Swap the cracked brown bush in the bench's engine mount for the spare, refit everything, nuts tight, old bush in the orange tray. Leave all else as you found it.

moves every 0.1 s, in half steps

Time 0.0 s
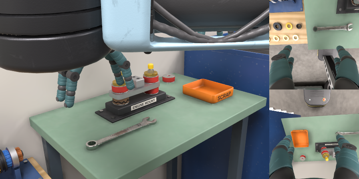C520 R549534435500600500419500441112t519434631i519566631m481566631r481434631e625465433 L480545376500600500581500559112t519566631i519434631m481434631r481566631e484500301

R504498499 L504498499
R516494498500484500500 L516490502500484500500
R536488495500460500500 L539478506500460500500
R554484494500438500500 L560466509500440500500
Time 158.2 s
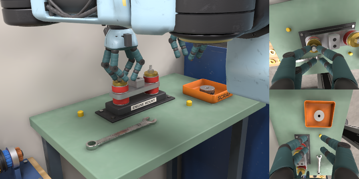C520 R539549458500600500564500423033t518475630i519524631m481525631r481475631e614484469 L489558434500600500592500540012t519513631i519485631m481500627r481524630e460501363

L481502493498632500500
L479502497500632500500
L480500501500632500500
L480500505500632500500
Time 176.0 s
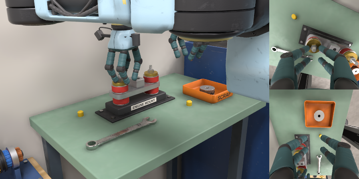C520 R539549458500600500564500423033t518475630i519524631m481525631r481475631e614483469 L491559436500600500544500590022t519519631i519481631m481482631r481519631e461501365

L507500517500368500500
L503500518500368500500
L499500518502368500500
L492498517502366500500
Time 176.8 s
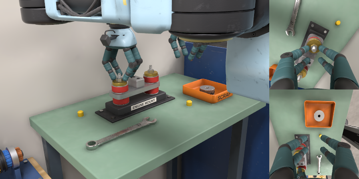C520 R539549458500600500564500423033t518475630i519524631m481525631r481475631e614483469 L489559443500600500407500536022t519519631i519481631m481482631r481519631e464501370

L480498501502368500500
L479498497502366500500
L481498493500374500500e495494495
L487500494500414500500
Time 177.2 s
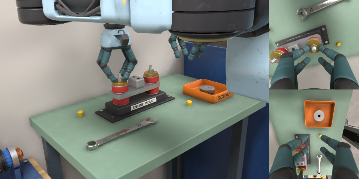C520 R539549458500600500564500423033t518475630i519524631m481525631r481475631e614483469 L485559443500600500406500465022t519519631i519481631m481482631r481519631e464501369

L493498495500458500500
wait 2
L502500498500500500500
hold
Lt500494500i500504501m500504501r500494500
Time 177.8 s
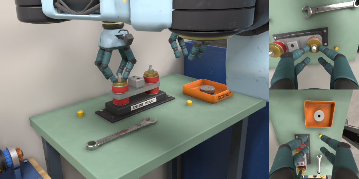C520 R539549458500600500564500423033t518475630i519524631m481525631r481475631e614483469 L485559442500600500414500449021t519519631i519481631m481482631r481519631e463501368

L500498498500496500500
L500498498500494500500t500499499i500504500
Lt500500499i500500499m500505500r500494500
L502502498m500506499r500494499
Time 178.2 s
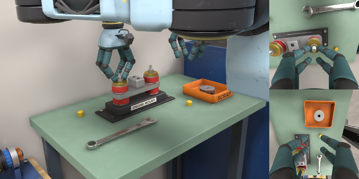C520 R539549458500600500564500423033t518475630i519524631m481525631r481475631e614483469 L484559442500600500416500446017t519516631i519483631m481486631r481512631e463501369

L502502498500502500500m500506500r500494500
L502500498500504500500m500505500r500494500
L502502498500504500500m500505500r500495500
L502502498502504500500m500505500r500496500
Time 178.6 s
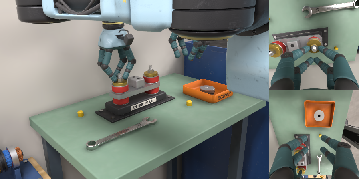C520 R539549458500600500564500423033t518475630i519524631m481525631r481475631e614483469 L485559442500600500415500448019t519517631i519482631m481492631r481506631e464501369

L502502498502504500500t500497499i500505499m500505498r500496498
L502502498500508500500t500494498i500509498m500508496r500492496
L504502499500524500500
L508502501500546500500
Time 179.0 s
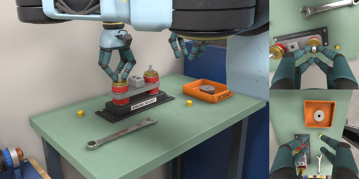C520 R539549458500600500564500423033t518475630i519524631m481525631r481475631e614483469 L485559442500600500410500456013t519515630i519485630m481493631r481506631e464501369

L514502502500580500500
L518502499500610500500
L522502497500630500500
L523502493500636500500
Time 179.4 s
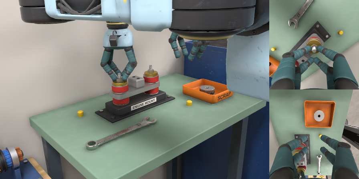C520 R539549458500600500564500423033t518475630i519524631m481525631r481475631e614483469 L488559443500600500401500511013t519515630i519485630m481493631r481505631e464501370

L521502489500638500500
L518502485502638500500
L515502482502638500500
L511502478500638500500
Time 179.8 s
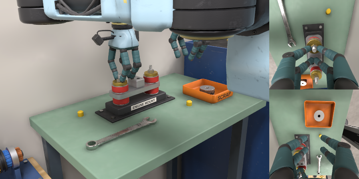C520 R539549458500600500564500423033t518475630i519524631m481525631r481475631e614483469 L491559440500600500452500588013t519515630i519486630m481493631r481505631e464501369

L507502477500638500500
L502502475500638500500
L499502476500636500500
L493502477500636500500
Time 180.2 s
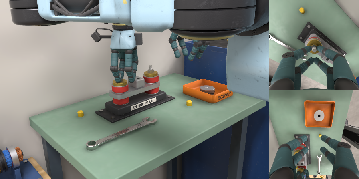C520 R539549458500600500564500423033t518475630i519524631m481525631r481475631e614483469 L491559437500600500534500594013t519515630i519486630m481493631r481505631e462501366

L489502479500638500500
L485502482500638500500
L482502485500638500500
L480502489500638500500
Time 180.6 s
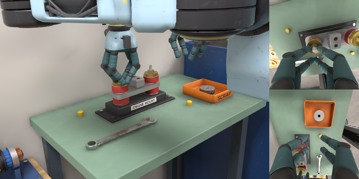C520 R539549458500600500564500423033t518475630i519524631m481525631r481475631e614483469 L489559434500600501593500536013t519515630i519485630m481493631r481505631e460502363

L479502495500638500500
L480502499498638500500
L480502503498638500500
L481502507500630500500
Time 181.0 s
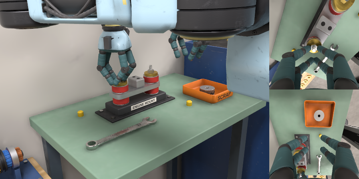C520 R539549458500600500564500423033t518475630i519524631m481525631r481475631e614483469 L485559434500600500589500454013t519514630i519485630m481493631r481505631e459502362

L489502506500590500500
L494502503500546500500
hold
hold
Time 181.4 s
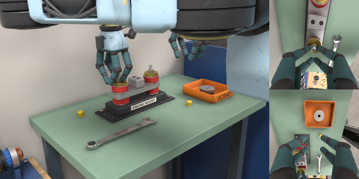C520 R539549458500600500564500423033t518475630i519524631m481525631r481475631e614483469 L484559435500600500572500430013t519514630i519485630m481493631r481505631e459502362

hold
Lt500497499i500504498m500505497r500494497
L502498500t500499500i500501500m500502499r500498499
L502474500t500501500i500499500m500499500r500501500
L501448496500496502500t500503500i500497500m500497500r500504500
L495436482500470502500t500506500i500495500m500494500r500507500
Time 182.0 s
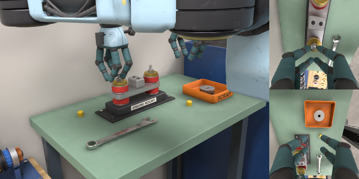C520 R539549458500600500564500423033t518475630i519524631m481525631r481475631e614483469 L484555435500600500572500430015t519515630i519484630m481492631r481507631e459500362

R499498494 L491446465500442500500t500511501i500489501m500483500r500518500e488468473
R484498476500500502500 L485468454500420500500t500508501i500492501r500517500e482478460
R463500455 L484490448500412498500
R442500432498500502500 L484504446500408498500
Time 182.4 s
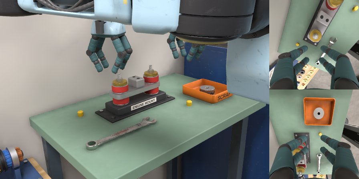C520 R536549455499600500564500423033t518475630i519524631m481525631r481475631e611483469 L482548428500600500594500466033t519524631i519476631m481477631r481523631e456496355

R427502416497500505500 L482512446500406500500t499501500
R420502407495500505500 L482514446500406500500
R419502403495500507500 L484518446500406500500
R419512403495500507500 L486522445500406498500
